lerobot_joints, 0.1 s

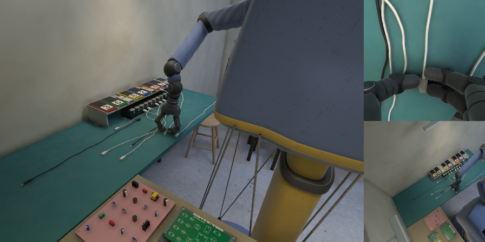R joints 81 39 -123 123 -49 -30 -30, 515 -135 5, 9 15 -98, -97 -22 -12, 8, tips 0 -19 159, 15 9 160, -15 14 160. Torso joints 850. Base. Camera -7 686 629, 40 -77 -49, -87 -49 5
{"j1.pos": 80.7, "j2.pos": 39.4, "j3.pos": -123.3, "j4.pos": 123.2, "j5.pos": -48.6, "j6.pos": -29.7, "j7.pos": -29.7, "grip.pos": 5, "thumb_x.pos": 0.0, "thumb_y.pos": -18.8, "thumb_z.pos": 158.5, "index_x.pos": 15.2, "index_y.pos": 8.5, "index_z.pos": 159.8, "middle_x.pos": -15.2, "middle_y.pos": 14.3, "middle_z.pos": 159.6, "t1.pos": 849.6, "forward.pos": 0.0, "left.pos": 0.0, "turn_left.pos": 0.0}

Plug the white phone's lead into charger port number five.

{"j1.pos": 80.6, "j2.pos": 39.5, "j3.pos": -123.3, "j4.pos": 123.1, "j5.pos": -48.4, "j6.pos": -29.7, "j7.pos": -29.9, "grip.pos": 0, "thumb_x.pos": 0.0, "thumb_y.pos": -13.8, "thumb_z.pos": 156.6, "index_x.pos": 15.2, "index_y.pos": 9.1, "index_z.pos": 158.9, "middle_x.pos": -15.2, "middle_y.pos": 10.2, "middle_z.pos": 158.9, "t1.pos": 849.5, "forward.pos": 0.2, "left.pos": 0.0, "turn_left.pos": 0.0}
